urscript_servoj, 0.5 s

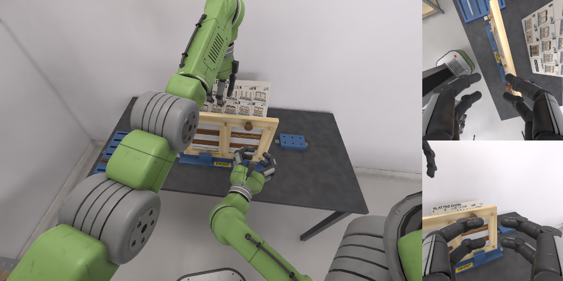R joints -40 -68 72 92 73 91 -35, 438 -215 1113, 80 -58 -14, -58 -81 -1, 24, tips 18 -20 131, 18 20 130, -18 20 130, -18 -20 131. L joints -30 76 15 22 120 148 -65, 621 -123 1209, 0 0 -100, 81 -58 0, 39, tips 18 28 146, 18 -27 147, -18 -27 147, -18 27 147. Torso joints 795. Base. Head -9 52. Camera 107 -14 1635, 61 -9 -78, -15 -99 0
servoj([-0.6942, -1.1790, 1.2576, 1.6023, 1.2702, 1.5961, -0.6176]) # right
rq_move(207) # right
set_thumb([0.018, -0.020, 0.131]) # right
set_index([0.018, 0.020, 0.130]) # right
set_middle([-0.018, 0.020, 0.130]) # right
set_ring([-0.018, -0.020, 0.131]) # right
servoj([-0.5318, 1.3191, 0.2604, 0.3910, 2.0973, 2.5809, -1.1391]) # left
rq_move(175) # left
set_thumb([0.018, 0.028, 0.146]) # left
set_index([0.018, -0.027, 0.147]) # left
set_middle([-0.018, -0.027, 0.147]) # left
set_ring([-0.018, 0.027, 0.147]) # left
set_torso([0.795])
set_base([0.000, 0.000, 0.0000])
set_head([-0.1497, 0.8999])

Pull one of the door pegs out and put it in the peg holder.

servoj([-0.6967, -1.1762, 1.2587, 1.5991, 1.2686, 1.5991, -0.6200]) # right
set_thumb([0.018, -0.020, 0.130]) # right
set_index([0.018, 0.020, 0.131]) # right
set_middle([-0.018, 0.020, 0.131]) # right
servoj([-0.5297, 1.3176, 0.2621, 0.3906, 2.0975, 2.5814, -1.1413]) # left
rq_move(174) # left
set_thumb([0.018, 0.028, 0.147]) # left
set_index([0.018, -0.028, 0.147]) # left
set_middle([-0.018, -0.028, 0.147]) # left
set_ring([-0.018, 0.028, 0.147]) # left
set_base([0.012, -0.128, 0.1706])
